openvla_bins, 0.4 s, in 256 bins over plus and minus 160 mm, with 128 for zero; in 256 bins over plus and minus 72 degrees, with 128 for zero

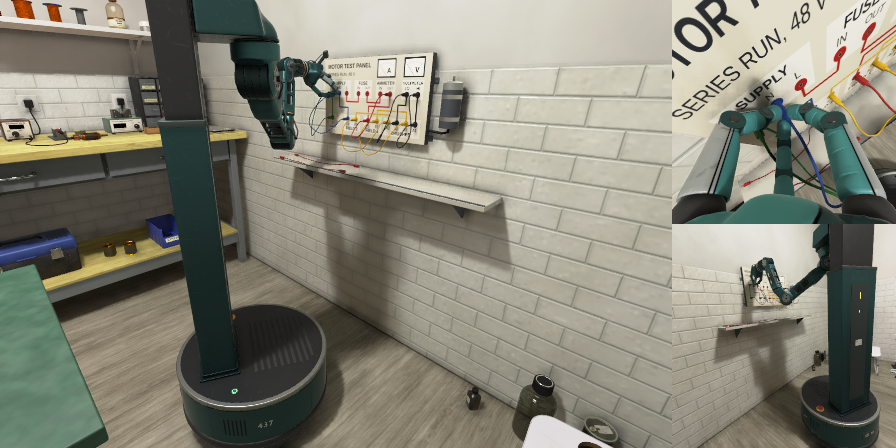R -8 -562 1453, 75 39 54, -15 89 -44, 9, tips 0 -12 152, 11 6 152, -12 7 153. Base. Camera 1133, 1 -93 -37

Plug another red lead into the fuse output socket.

125 126 126 128 128 128 38 128 126 128 130 129 128 125 129 128 128 128 128
